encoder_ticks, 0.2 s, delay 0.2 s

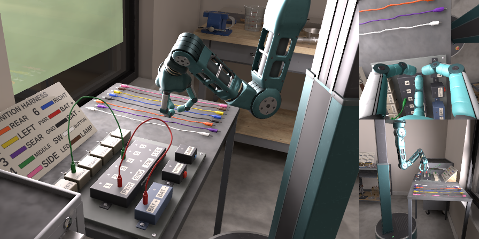R joints -10 -1 132 -51 -111 -139, 336 -60 930, -9 -18 -98, -47 87 -11, 14, tips 0 -15 137, 13 8 137, -13 8 136. Torso joints 711. Base. Camera 434 888 1397, -11 -88 -46, -99 9 6
1933,2032,3553,1464,783,463,14,0,-15,137,13,8,137,-13,8,136,711,0,0,2048

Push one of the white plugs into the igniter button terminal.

2214,2038,3466,1578,787,302,14,0,-15,137,13,7,137,-13,7,137,711,0,0,2048
